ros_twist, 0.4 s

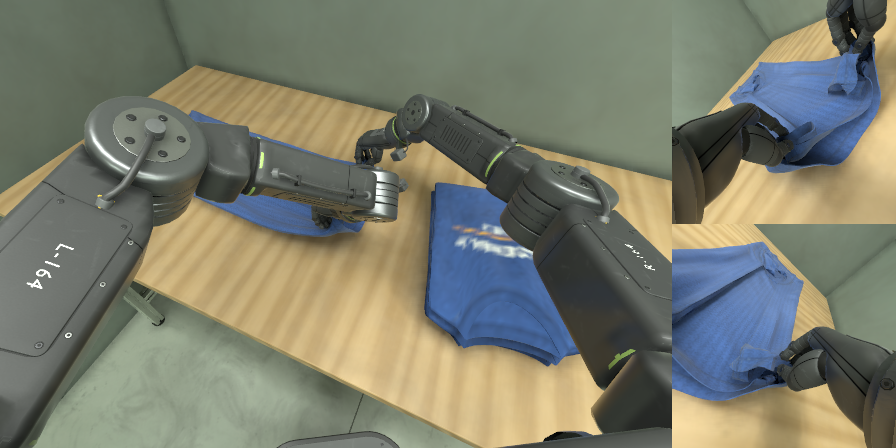R 697 -140 62, 3 4 -100, 65 76 5, 0, tips 13 44 99, 19 52 106, 3 45 104, -11 42 102, -23 43 91. L 545 -50 61, 9 -1 -100, -77 -63 -7, 0, tips 16 -43 100, 18 -52 107, 2 -41 102, -11 -42 102, -24 -43 92. Base. Head -6 52. Camera 130 -9 574, 62 -6 -79, -10 -99 0

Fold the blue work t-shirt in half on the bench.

right_twist: {linear: {x: -0.010, y: -0.027, z: -0.059}, angular: {x: 0.05, y: -0.03, z: 0.08}}
right_gripper: {position: 0.000}
right_thumb: {thumb_x: 0.000, thumb_y: 0.000, thumb_z: 0.000}
right_index: {index_x: 0.000, index_y: 0.000, index_z: 0.000}
right_middle: {middle_x: 0.000, middle_y: 0.000, middle_z: 0.000}
right_ring: {ring_x: 0.000, ring_y: 0.000, ring_z: 0.000}
right_little: {little_x: 0.000, little_y: 0.000, little_z: 0.000}
left_twist: {linear: {x: -0.013, y: -0.018, z: -0.050}, angular: {x: 0.06, y: -0.05, z: -0.05}}
left_gripper: {position: 0.000}
left_thumb: {thumb_x: 0.001, thumb_y: -0.004, thumb_z: -0.002}
left_index: {index_x: 0.001, index_y: 0.004, index_z: -0.001}
left_middle: {middle_x: 0.000, middle_y: 0.000, middle_z: 0.000}
left_ring: {ring_x: 0.000, ring_y: 0.003, ring_z: 0.000}
left_little: {little_x: 0.000, little_y: 0.000, little_z: 0.000}
cmd_vel: {linear: {x: 0.000, y: 0.000}, angular: {z: 0.000}}
head: {pan: 0.00, tilt: 0.00}
